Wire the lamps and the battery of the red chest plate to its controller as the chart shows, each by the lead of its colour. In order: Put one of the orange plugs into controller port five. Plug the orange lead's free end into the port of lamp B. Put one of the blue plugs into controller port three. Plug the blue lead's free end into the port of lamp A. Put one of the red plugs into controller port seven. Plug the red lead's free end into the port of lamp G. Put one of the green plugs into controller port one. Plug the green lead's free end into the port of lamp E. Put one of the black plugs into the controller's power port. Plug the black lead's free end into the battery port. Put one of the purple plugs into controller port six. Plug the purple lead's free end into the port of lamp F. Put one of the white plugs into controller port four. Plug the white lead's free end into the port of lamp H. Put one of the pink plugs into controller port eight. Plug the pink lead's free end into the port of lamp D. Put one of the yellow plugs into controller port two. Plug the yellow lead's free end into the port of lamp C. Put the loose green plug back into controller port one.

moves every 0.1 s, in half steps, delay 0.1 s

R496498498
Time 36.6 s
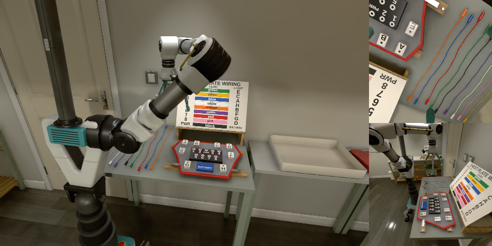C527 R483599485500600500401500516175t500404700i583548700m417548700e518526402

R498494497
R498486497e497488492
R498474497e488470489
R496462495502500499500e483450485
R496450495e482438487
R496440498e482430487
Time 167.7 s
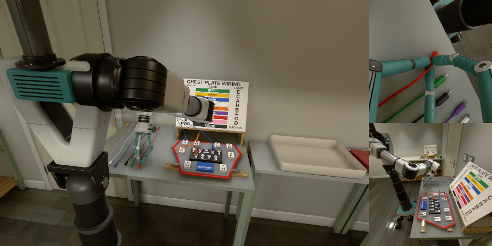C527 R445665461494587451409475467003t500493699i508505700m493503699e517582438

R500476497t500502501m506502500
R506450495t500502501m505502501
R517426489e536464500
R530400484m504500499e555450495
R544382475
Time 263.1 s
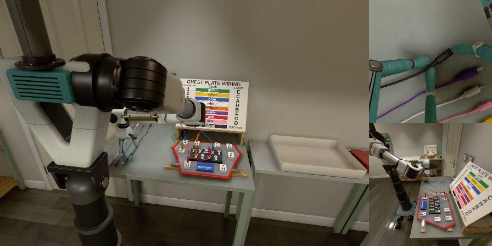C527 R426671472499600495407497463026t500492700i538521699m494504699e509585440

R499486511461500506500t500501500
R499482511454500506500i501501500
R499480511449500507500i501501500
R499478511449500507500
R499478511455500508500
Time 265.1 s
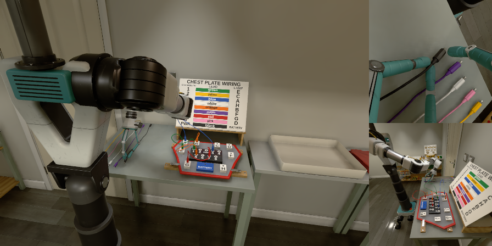C527 R426665472493587451408475469019t500493700i530517702m494503700e497582446

Ri494497500
Ri494496500
Ri494496500
Ri494496499
Ri494496499
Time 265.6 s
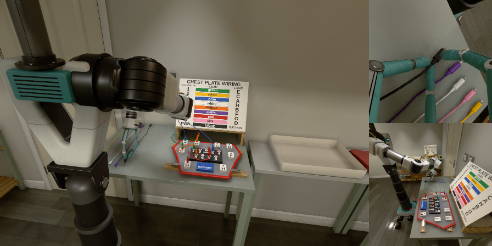C527 R426665472493587451408475469012t500493700i520511702m494503700e497582446

Ri494497499
Ri494497499
Ri494497499
Ri495497499
Ri495497499
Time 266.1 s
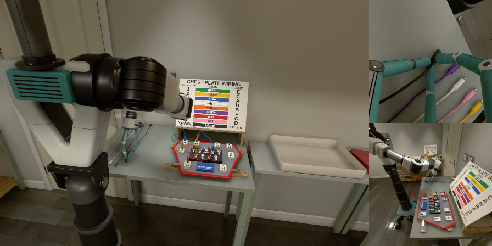C527 R426665472493587451408475469005t500493700i511507700m494503700e497582446

Ri495497500m501500500
Rt500501500
Ri495497499m503500499
Rt500502499i492496497m504500498
Rt500503499i492495497m505500498
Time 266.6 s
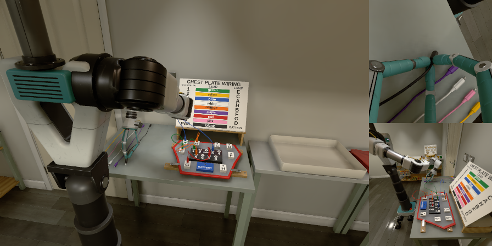C527 R426665472493587451408475469004t500493700i509505701m493503700e497582446

Rm506500498
hold
Rt500503499i494496497m507499498
R499488498m506500499
R502476496i494496498e511486504
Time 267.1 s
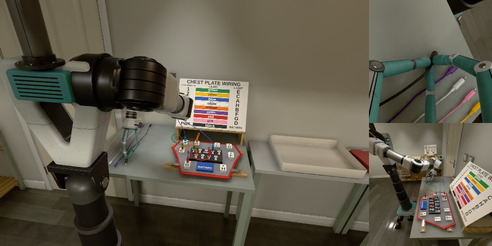C527 R426665472493587451408475469003t500494700i509505701m494503699e497582446

R513458490e531478503
R528442480
R552428466t500502499m505498498
R573420454
R590414446
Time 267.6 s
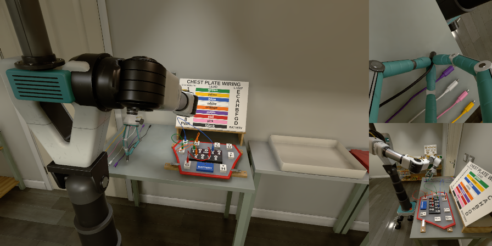C527 R431656469493587451408475469003t500494699i509505701m495504700e508577445

R596412441
R601412440
R601412440
R600414443498498501500e604452448
R604418451501494502500e600448443
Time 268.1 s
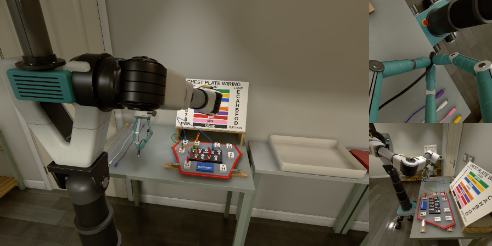C527 R451639458493587452408475469003t500494699i509504701m495504700e531570436

R613432471509484505500e597448438
R624448498519472511500
R635466528527458514500
R643478547531448519500
R647484559532440521500
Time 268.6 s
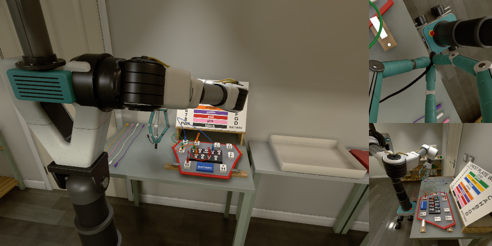C527 R475628457494592460416474452003t500494699i509504701m495504700e549561423

R649488565532436521500
R650488567532434518500
R650488567531434516500
R650488567531434513500e543466438
R650490567530434512500e534470447
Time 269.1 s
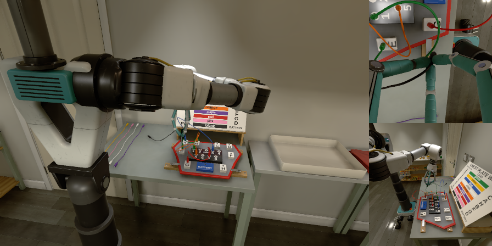C527 R505627471493597478448478417003t500494699i509504701m495503700e560555409

R641500564527438509500
R625516557523446510500
R595546542515460509500
R566574529506476508500
R537588517499488506500
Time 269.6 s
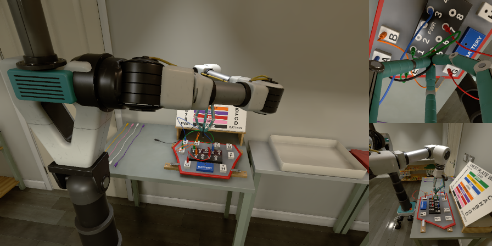C527 R530630484491599490483488402003t500494699i509504701m495504700e563554403

R517588509497494505500
R505572503
R502552499
R499528498
R499512498
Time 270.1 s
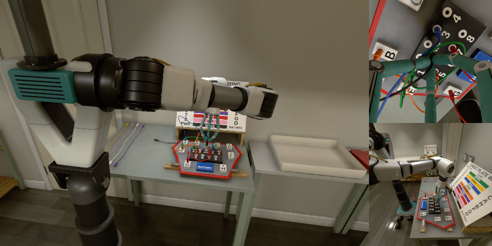C527 R534646485488599487488486402002t500494699i509504701m495504700e560559405

hold
hold
hold
hold
hold
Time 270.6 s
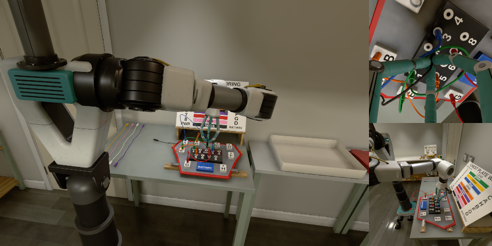C527 R534647486489599488488486402002t500494699i509504701m495504700e560560405

hold
R498496497
hold
hold
R493508498502500499500
R492518499505500496500
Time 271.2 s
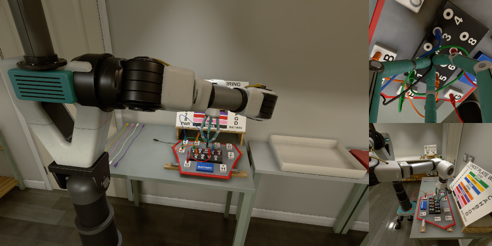C527 R534647486489599488488487402002t500494699i509504701m495504700e560560405

R490518497
R493510498
hold
hold
hold
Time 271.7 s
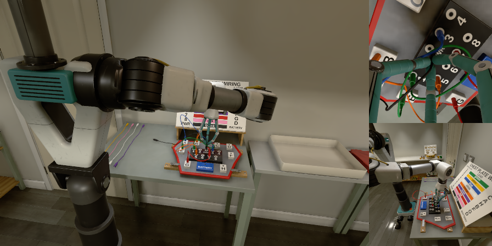C527 R533650486490599490487489401002t500494699i509504701m495504700e560561404

hold
hold
R500498500
R500500500
R500502500
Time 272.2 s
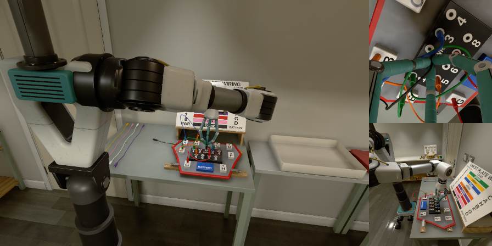C527 R533650486490599490487489401002t500494699i509504701m495504700e560561405

R499506498502500499500
R498510497
R493512495503500498500
R492510493508500491500
R494510492513500487500
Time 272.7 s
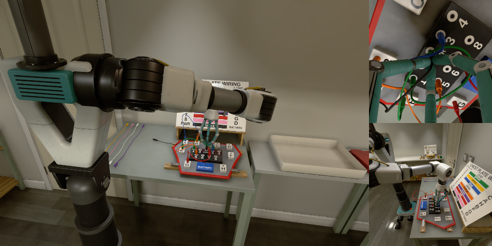C527 R533652486492599492487491401002t500494699i509504701m495503699e560562404

R495510491516500485500
R497510492514500486500
Rt500500501m499500501
R496508495m499501501
Rt500502500
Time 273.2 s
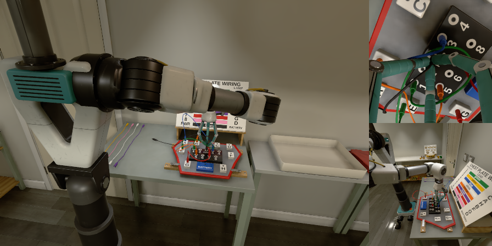C527 R533652486500600500487500401004t500491701i507503700m493503700e562562400

Rt500505499m502502500
Rt500506498m505502499
Rt500506498i498499500m507501499
hold
hold
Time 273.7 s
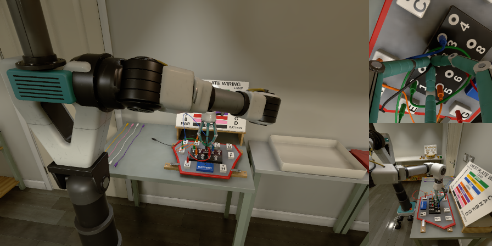C527 R533652486500600500487500401003t500493700i507504700m493505700e562562400

hold
hold
R499504496
R499488496
R499474496
R498472497
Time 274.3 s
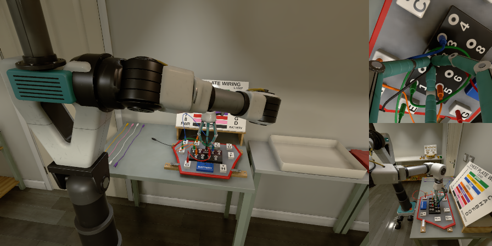C527 R533652486500600500487500401003t500494700i508504700m493506701e562561400

Rt500500499m503498499
Rt500499499i496498499m502497499
Rt500498499i496499499
Ri497500499
Rt500502500
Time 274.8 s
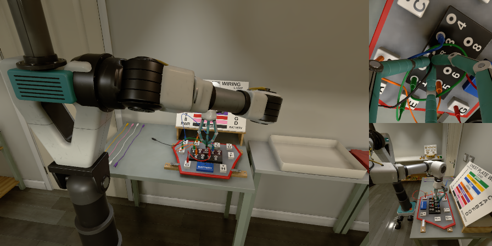C527 R533649486500600500487500401004t500492699i508503701m493505701e562560400

Rm502499499
hold
hold
R494496492504500499500
R492496486507500499500
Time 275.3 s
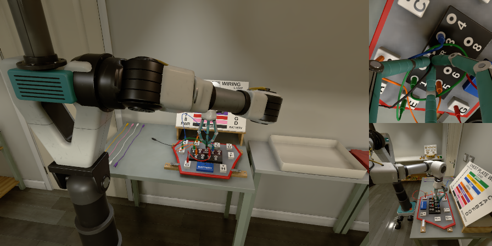C527 R533649486500600500487500401004t500493700i508504700m493505701e562560400

R487498477513502500500
R483498472517500502500
R486500476515500503500
R492500486512500503500
R503502500508500504500
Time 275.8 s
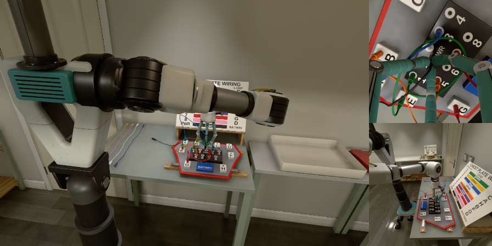C527 R531649483499600509487508401004t500493700i508504700m493505701e566559392

R512500511
R517498515503500500500
R513498513
R507496509
hold
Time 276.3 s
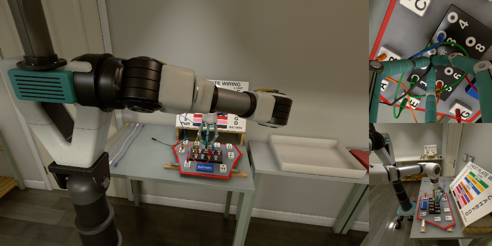C527 R533650485498599511486511402004t500493700i508504700m493505701e566559392

R500496500
hold
hold
hold
hold
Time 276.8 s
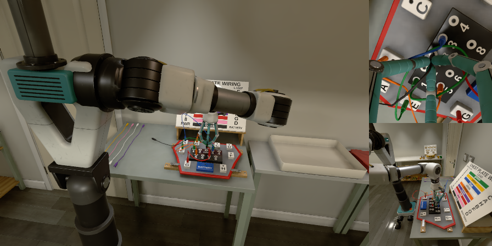C527 R534649485498599511486511402004t500493700i508504700m493505701e566559392

hold
hold
R499500498
R500502500e501494502
R498506501
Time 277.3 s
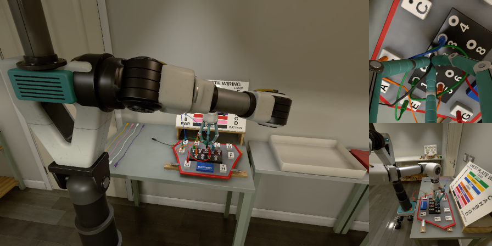C527 R534650485498599511486511402004t500493700i508504700m493505701e566559392

R496508501
R494510499
R494510499497500500500
R496510501490500497500
R496508501485500497500
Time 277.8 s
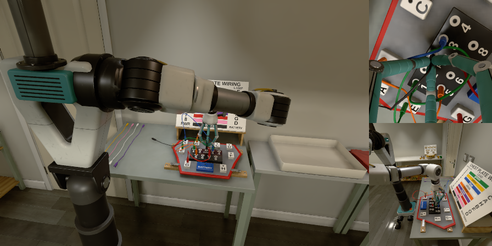C527 R534652486498599510486510401004t500493700i508504700m493505701e565559394

R495506504482500497500
R497504502483500498500
R496504501488500497500
hold
hold
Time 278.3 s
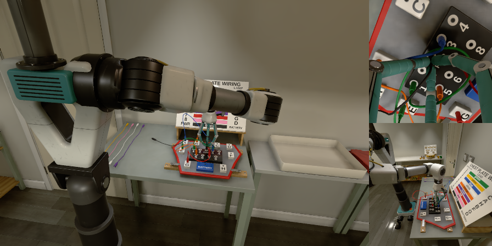C527 R533653486500600500487500401004t500493700i508504700m493505701e562561400

hold
hold
R500502497
R502504499
R502508499
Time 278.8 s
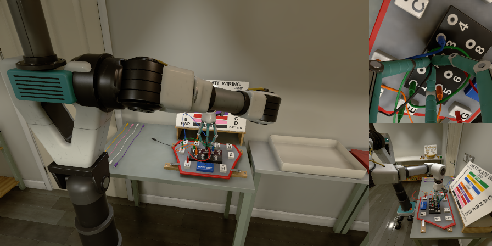C527 R533653486500600500487500401004t500493700i508504700m493505701e562561400

R500510497
R499512496t500502500
R499514496t500503500
R499516496t500504500i498499500m502499500
R499518496t500504499
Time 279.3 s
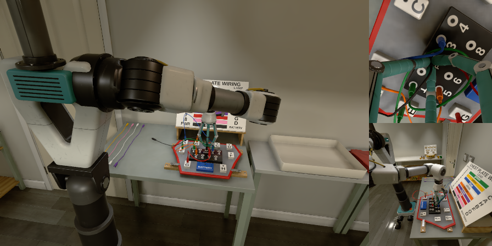C527 R534654486500600500487500401004t500493700i508504700m493506700e562561401

R498520494m501498500
R498520494
R499516496
hold
R498510494
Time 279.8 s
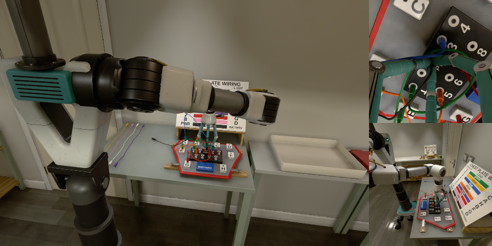C527 R534655486500600500487500401004t500494700i508504700m492506700e562562401

R499508496
R499504496
R499502496
hold
R499502496
Rt500500499
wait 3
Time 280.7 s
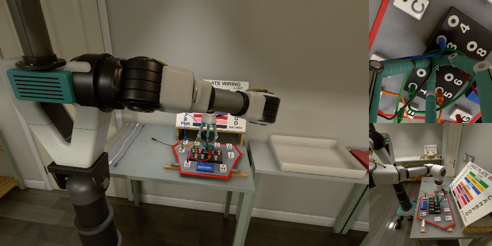C527 R534655486500600500487500401004t500492699i507504700m492505701e562562401

Rt500497500i501501499m499500499
Rt500491500i507505499m494503499
Rt500484500i513509499m487507499
Rt500482500i517511499m481510499
R496496498t500485500i514508500m485509500
R496494498t500490500i510505500m492504500
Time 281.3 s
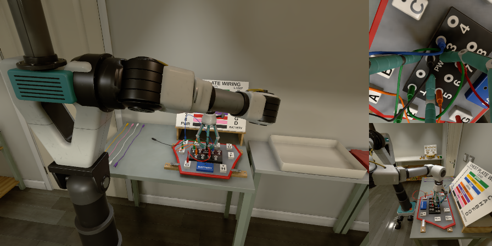C527 R534655486500600500487500401041t500474699i522513698m475514699e562562400

R498486497t500492500i508504501m497502500
R499472498t500493501i507505502
R499440498i507505502m499501501
R496410501i507506502
R487382506500502500500i506506501
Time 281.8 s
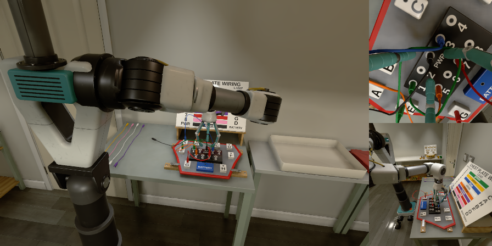C527 R534648486501600500486500401052t500467699i528515700m472516700e563560400

R472376510500506500500
R453390522500524500500t500501500i498500499m503498499
R435418531500546500500i496499499
R420450538498574501500e472500558
R414474543500596503500t500501500i499500500m499501500
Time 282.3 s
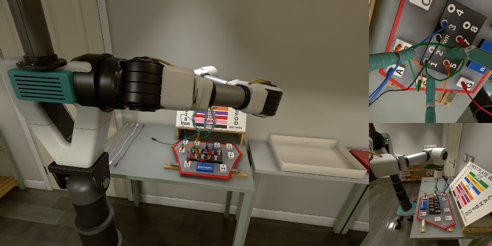C527 R525629490500600500467500406049t500468699i527516699m474515699e561556406

R411490543501612502500
R411496543501620502500
R411500543500622500500
R412500544498624501500
R412500544498622501500
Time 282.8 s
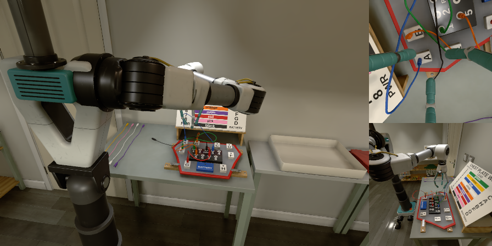C527 R508629499500600500410500457050t500469699i527516699m473516699e552560418

R412500544500624503500e446522558
R411500543501622502500
R411500543501624502500
R411502543498622501500
R411508543498620501500
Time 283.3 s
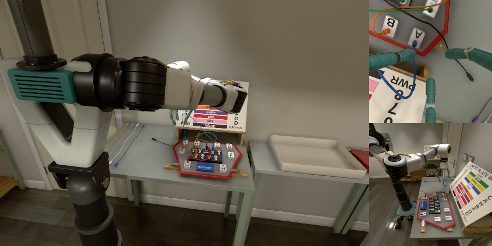C527 R491629508499600501408499539050t500469699i527516699m473516699e540565430

R410530544500612503500
R408556545500602503500
R405586545500590503500
R403606549500582503500
R402620547500576500500
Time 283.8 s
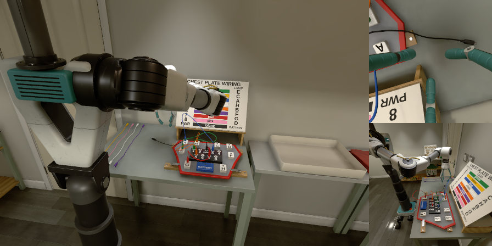C527 R473641518497600500454499589050t500469699i527516699m473516699e523574439

R405620548500572500500
R417604538500562500500
R436582528503548500500e421528517
R460550517503530500500
R481524508
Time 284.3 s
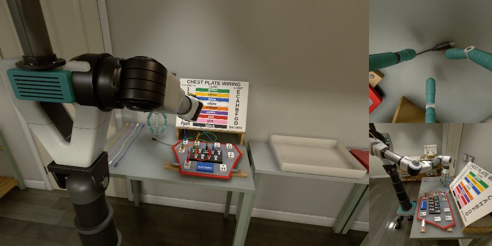C527 R458661525497600500492500600050t500469699i527516699m473516699e504582444

hold
hold
hold
hold
Rt500501500i503501500m501499500
hold
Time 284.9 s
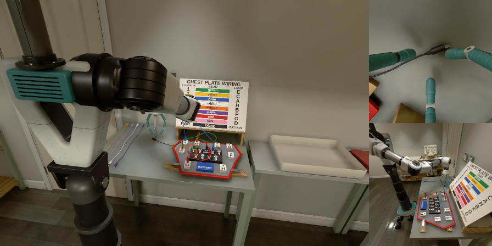C527 R458662526497600501494499600050t500469699i527516699m473516699e503582444

hold
Ri503502500
Rt500501500m501499500
Ri503502500
Ri503502500
Rm501500500
Rt500501500i503501500
Ri503501500
Ri503501500m501499500
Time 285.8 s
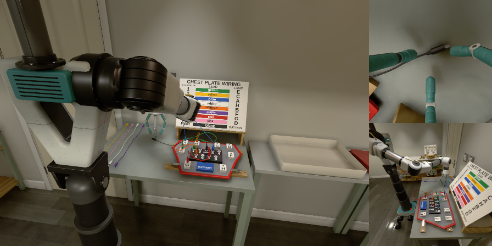C527 R458662526497600501494499600053t500471699i536520699m476514699e503582444

Rt500501500
hold
Rm501500500
R498500497500502500500t500503501m503498501
R498512494500508500500
R498526491500518500500t500503501m503498501
R498538488502524499500t500503501m503498501
R498540488502526499500t500503501m503498501
